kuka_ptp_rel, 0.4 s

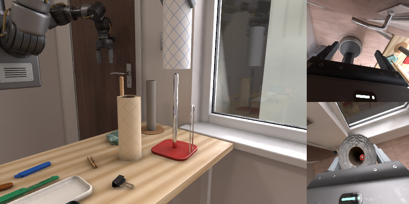R joints 168 22 102 88 58 36 156, 379 -692 475, 62 -6 -78, -9 -100 0, 81. L joints 124 -13 -108 62 -84 41 163, 532 -48 316, 0 0 -100, 0 -100 0, 110. Torso joints 683. Camera -158 -1075 302, 72 66 -19, 68 -74 0

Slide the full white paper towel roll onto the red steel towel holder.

R: PTP_REL {A1 -7.08, A2 1.71, A3 -3.18, A4 7.15, A5 2.59, A6 -9.70, A7 -6.66}
R: GRIP(76.8)
L: PTP_REL {A1 0.05, A2 0.14, A3 0.21, A4 0.31, A5 -0.02, A6 -0.14, A7 0.21}
